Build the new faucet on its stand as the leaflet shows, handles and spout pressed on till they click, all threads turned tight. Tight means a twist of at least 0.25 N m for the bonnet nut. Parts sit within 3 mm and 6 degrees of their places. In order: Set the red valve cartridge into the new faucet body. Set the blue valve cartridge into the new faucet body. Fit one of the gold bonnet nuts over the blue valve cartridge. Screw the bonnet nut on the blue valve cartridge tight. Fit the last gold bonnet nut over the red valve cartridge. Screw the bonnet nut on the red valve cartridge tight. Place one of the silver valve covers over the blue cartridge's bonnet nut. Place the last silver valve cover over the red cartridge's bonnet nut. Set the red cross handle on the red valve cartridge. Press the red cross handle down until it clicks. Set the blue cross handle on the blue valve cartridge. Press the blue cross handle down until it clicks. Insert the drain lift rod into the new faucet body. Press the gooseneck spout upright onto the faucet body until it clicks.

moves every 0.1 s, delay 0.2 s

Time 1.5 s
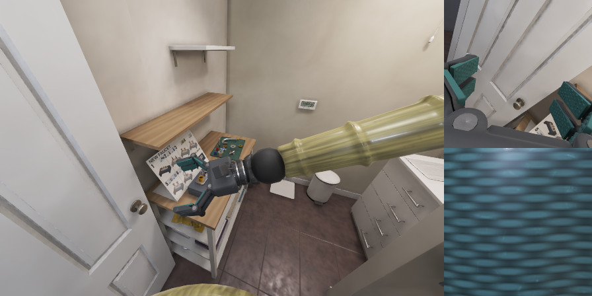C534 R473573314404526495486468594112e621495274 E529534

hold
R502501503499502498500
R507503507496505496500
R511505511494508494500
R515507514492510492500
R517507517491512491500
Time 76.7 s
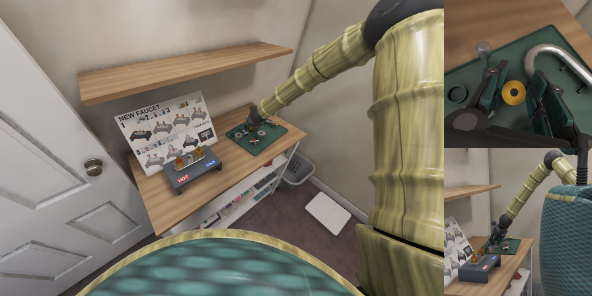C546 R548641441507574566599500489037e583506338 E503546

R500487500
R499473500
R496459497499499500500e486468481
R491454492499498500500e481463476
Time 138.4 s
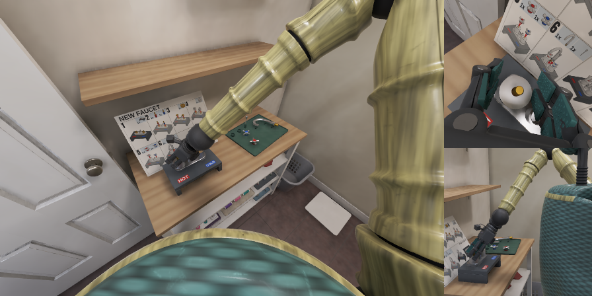C546 R450621353442576528543500590056e568492330 E503546

R500475500
R500471499
R506473504500502500500
R517478511499505499500
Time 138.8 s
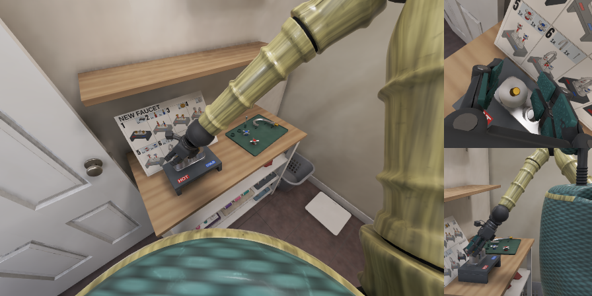C546 R451613353442576528543500590056e566482321 E503546

R530487518499509498500
R539497523499512498500
R545505526498513498500
R547507529498514498500
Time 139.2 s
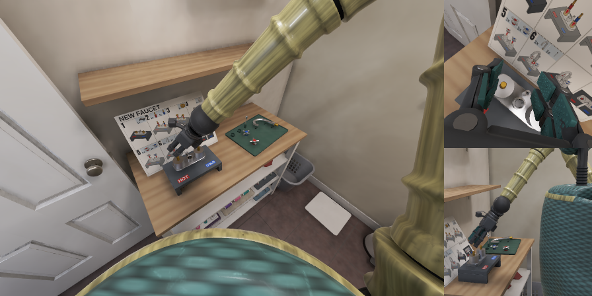C546 R458605357445577531549500587056e566474311 E503546

R546507527499514498500
R545508526500514498500
R546510527500514499500
R546512527500514499500
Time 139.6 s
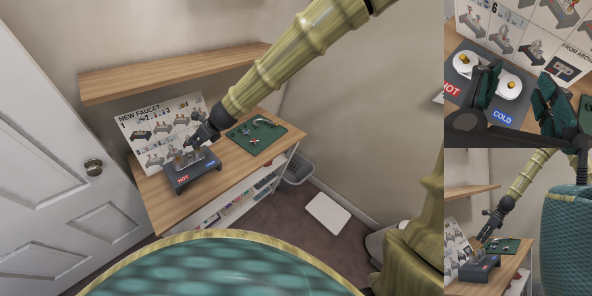C546 R479608370455579541567501574056e576473309 E503546

R545512526500513499500
R544513526500513499500
R544515526501514499500
R544516526501514499500
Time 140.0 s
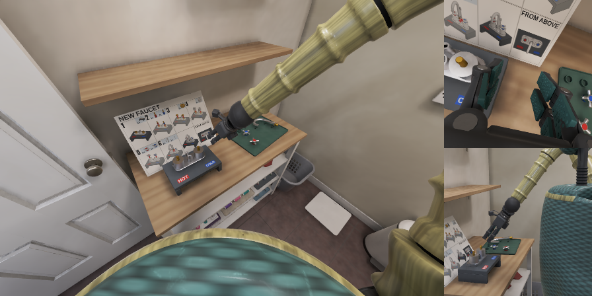C546 R499613382464580548580501559056e587478312 E503546

R544517525501513499500
R543518525501513500500
R542519525502513500500
R543520525502513500500
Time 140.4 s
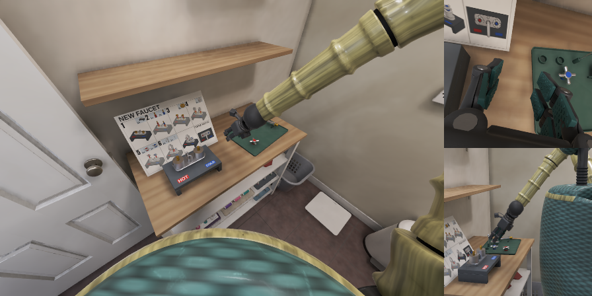C546 R518620393474579555591500542056e599487316 E503546

R542519524502513500500
R540518523503512500500
R533516520503510500500
R525514514502508501500
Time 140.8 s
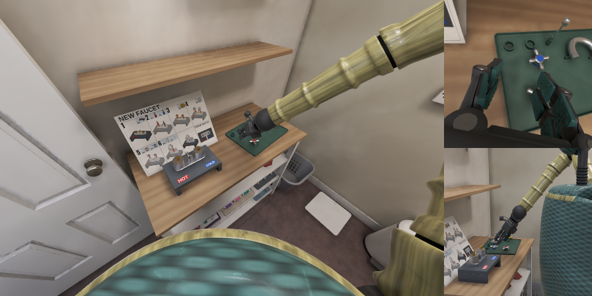C546 R534627403484578560596500526056e608495319 E503546

R514508508
R505503503
hold
hold
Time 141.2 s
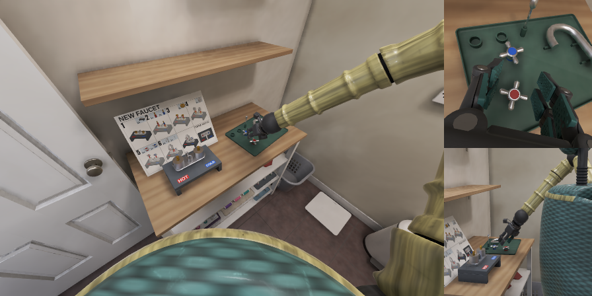C546 R546633409490576564599501515056e615503321 E503546

R499500499500501500500
hold
hold
R500499500500500499514
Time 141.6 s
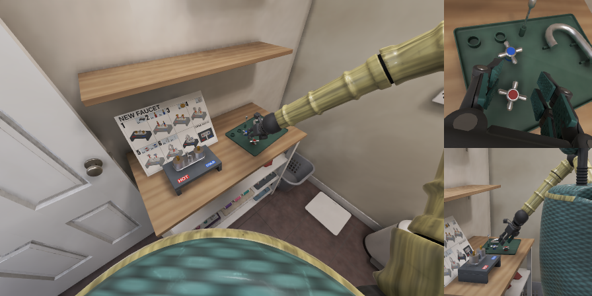C546 R546633409490576564599500515056e616503321 E503546

hold
hold
R499500500
R500505500
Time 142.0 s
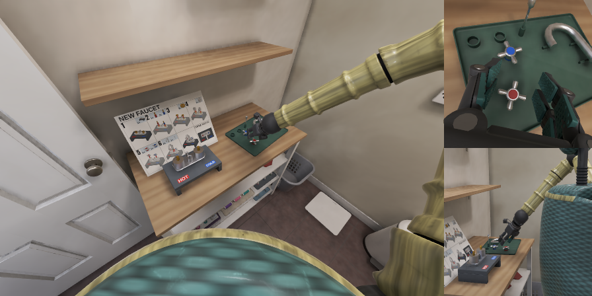C546 R546633409491576564599500514070e615503321 E503546

R500514500
R500520500500501500500
R500519500
R500512500e506514506
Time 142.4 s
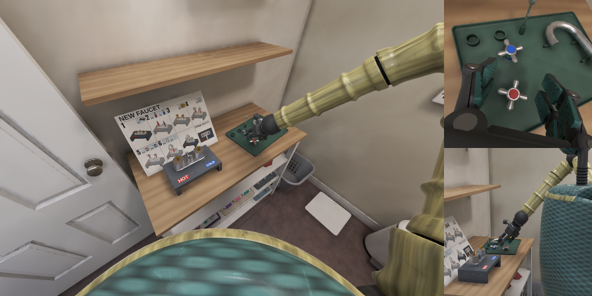C546 R546637409491577564599500514070e616507324 E503546

R500504500
hold
hold
hold
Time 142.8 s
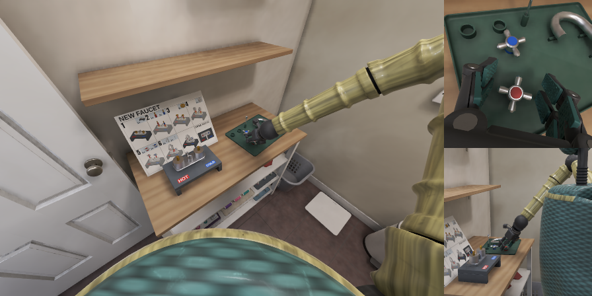C546 R546642410492576564599500514070e617511325 E503546

R499499500500500500472
hold
R500500500
hold
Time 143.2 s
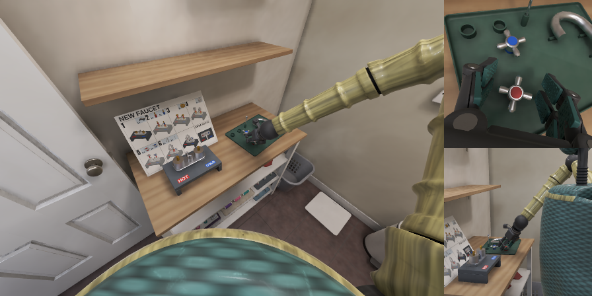C546 R546641410492576564599500514056e617510325 E503546

hold
hold
R500493500
R499480500
R490472492500499500500
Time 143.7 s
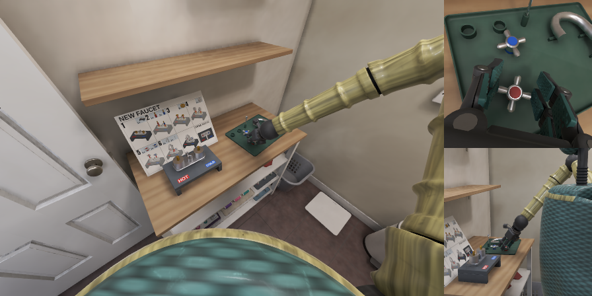C546 R546641409491576564599500514054e617510325 E503546

R475473480500496500500
R463479471500494499500
R459483467499493499500e483482495
R458485466499493500500
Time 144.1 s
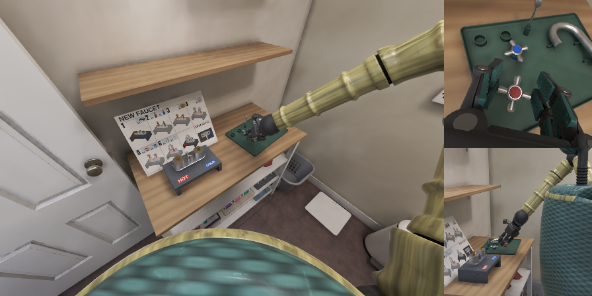C546 R541632406490576564599500516054e614502321 E503546

R457486466499493501500
R457486466499493501500
R457487466499493500500
R457486466500492500500
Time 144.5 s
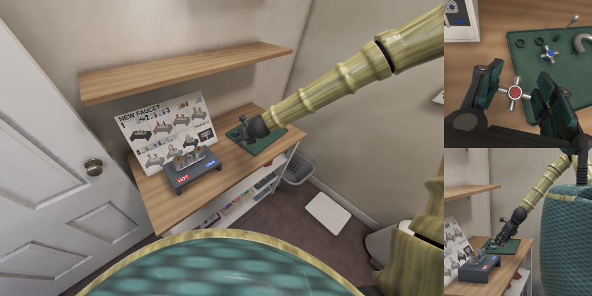C546 R521625389483577562596500527054e604493319 E503546

R457486465500492500500e478487498
R458486465499493501500
R458486466499493501500
R457486466500492500500
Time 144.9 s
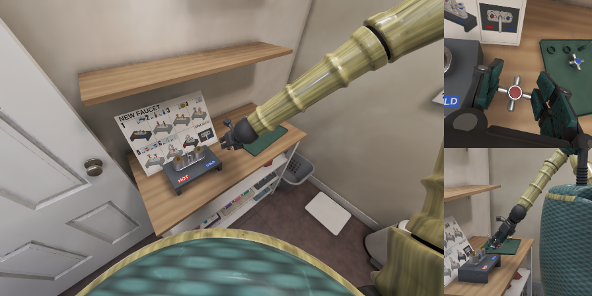C546 R503619374477577559593499537054e594487318 E503546

R457486466500493500500
R458486466500493501500e473488496
R458486466500493501500e474490496
R456486469500493501500
